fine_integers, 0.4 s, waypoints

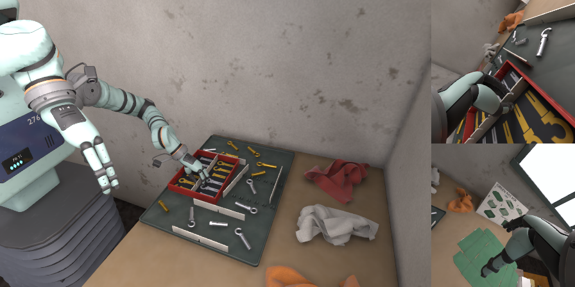R 436 -98 1183, 0 0 -100, 89 -45 0, 81, tips 13 -10 103, 18 89 104, 3 90 105. L 425 277 827, 12 9 -99, -99 9 -12, 17, tips 13 -25 104, 20 -54 105, 5 -54 105. Camera 734 -326 1439, -30 77 -56, 94 34 -4
43640,-9779,118303,26758,16417,7,8060,1260,-1034,10330,1783,8898,10428,339,8962,10528,42491,27707,82692,-20227,22040,-306,1666,1252,-2475,10436,1968,-5403,10535,499,-5400,10532

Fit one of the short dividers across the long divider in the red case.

43648,-9789,118297,26758,16421,8,8060,1258,-1032,10331,1784,8896,10429,337,8961,10529,42484,27730,84276,-20226,22038,-308,1690,1253,-2449,10439,1963,-5324,10532,496,-5422,10540
